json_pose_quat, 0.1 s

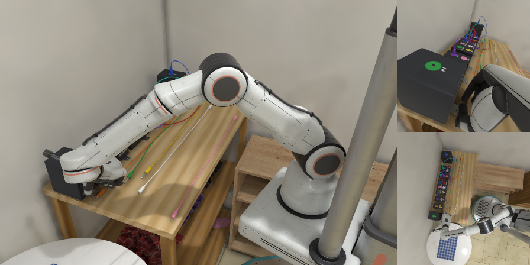R 646 331 867, 33 6 -94, 24 -97 2, 0, tips 24 52 155, 26 80 157, 9 62 105, -14 57 94, -31 56 84. Base. Camera -112 773 1620, 50 -67 -55, -80 -60 1
{"arm": {"position": [0.646, 0.331, 0.867], "rotation": [0.011, -0.978, -0.119, -0.171], "gripper": 0.000, "thumb": [0.024, 0.052, 0.155], "index": [0.026, 0.080, 0.157], "middle": [0.009, 0.062, 0.105], "ring": [-0.014, 0.057, 0.094], "little": [-0.031, 0.056, 0.084]}, "base": [0.000, 0.000, 0.000]}

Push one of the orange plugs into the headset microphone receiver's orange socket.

{"arm": {"position": [0.652, 0.333, 0.857], "rotation": [0.016, -0.977, -0.126, -0.172], "thumb": [0.025, 0.054, 0.153], "index": [0.026, 0.076, 0.155], "middle": [0.009, 0.062, 0.104], "ring": [-0.014, 0.057, 0.092], "little": [-0.030, 0.056, 0.084]}}
